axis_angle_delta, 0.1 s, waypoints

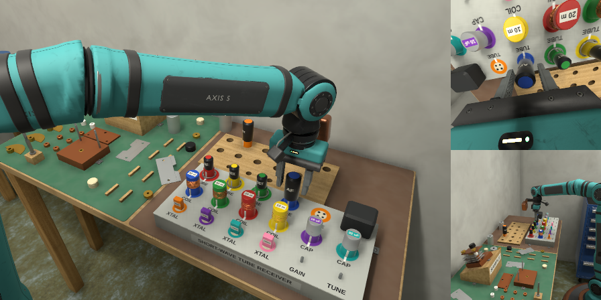R 662 -214 107, 0 0 -100, -30 96 0, 48. Camera 187 -498 598, 55 58 -59, 72 -69 -1

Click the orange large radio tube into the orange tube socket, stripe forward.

position: 0.3 0.6 5.3; rotation: 0.02 -1.00 -0.06 0.4
